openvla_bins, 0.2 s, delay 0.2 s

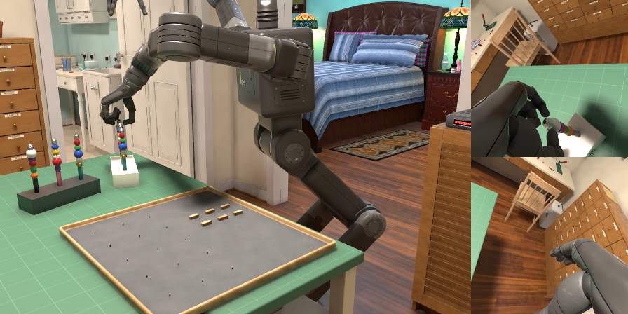R -383 -516 1598, 1 96 28, -97 8 -24, 96, tips 15 -12 123, 21 106 124, 4 106 125, -13 107 122, -28 104 102. L -349 -91 1344, 2 96 28, 100 0 -8, 11, tips 18 -29 106, 17 -66 108, 7 -44 74, -10 -41 66, -22 -39 60. Base. Camera 423, -1 -96 -28

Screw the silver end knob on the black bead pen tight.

128 128 128 128 128 128 255 128 128 128 128 128 128 128 128 128 128 128 128 128 128 128 129 128 128 127 52 107 28 128 128 128 128 128 128 128 128 128 128 128 128 128 128 128 128 128 128
